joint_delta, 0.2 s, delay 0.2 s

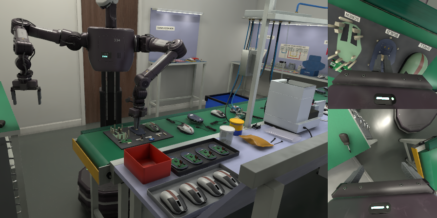R joints -11 104 -4 110 -71 8 112, 373 -456 192, 0 0 -100, 0 100 0, 110. L joints 93 32 -131 107 -47 -6 -161, 390 132 37, -2 -7 -100, -61 79 -5, 6. Torso joints 778. Base. Camera 1830 -71 642, -92 23 -32, 23 97 6

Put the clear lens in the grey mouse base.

R500500500499500500499500 L492537499497538520469499 B500500500
